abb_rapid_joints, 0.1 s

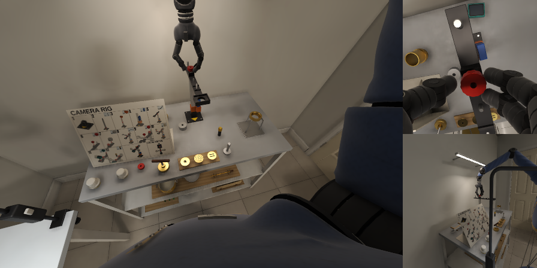R joints 143 11 -147 98 -42 45 -85, 802 -109 345, 0 -1 -100, -26 -96 1, 33, tips 0 -28 176, 15 27 178, -15 27 178. Torso joints 630. Base. Camera 130 -19 659, 61 -14 -78, -22 -98 0
MoveAbsJ [142.6,11.2,-147.2,97.9,-41.7,45.3,-85.0], vmax, fine, tool0;
g_MoveTo 32.7;
Set_thumb [0.0,-28.3,176.1];
Set_index [15.2,26.9,177.8];
Set_middle [-15.2,27.0,178.2];
Set_torso [629.7];
Set_base [0.0,0.0,0.0];

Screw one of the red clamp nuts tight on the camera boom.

MoveAbsJ [142.6,11.3,-147.1,98.2,-41.7,44.9,-108.9], vmax, fine, tool0;
g_MoveTo 32.3;
Set_index [15.2,26.7,177.7];
Set_middle [-15.2,26.3,178.1];
Set_base [-0.1,0.0,0.0];
